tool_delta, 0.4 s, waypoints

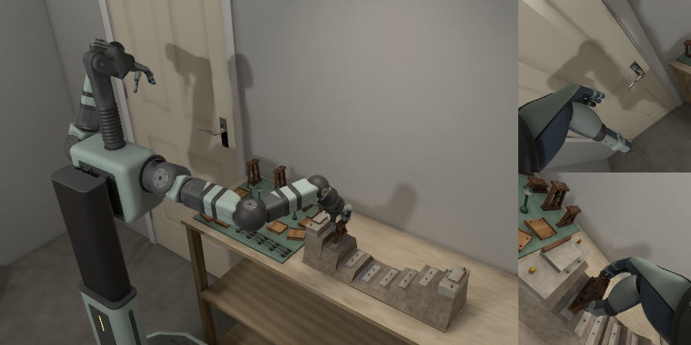R 205 1078 1401, 0 100 1, 64 -1 77, 51, tips 12 8 105, 19 72 106, 5 72 105, -8 36 47. L -513 783 1995, 0 100 0, -59 0 -81, 81, tips 13 10 103, 18 -89 104, 3 -89 105, -11 -90 102. Base. Camera 2092, -3 52 85, 100 6 0

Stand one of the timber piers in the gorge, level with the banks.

R498498506500500500485t500513499i499494500m500494499r500500500 L500500500500500500500
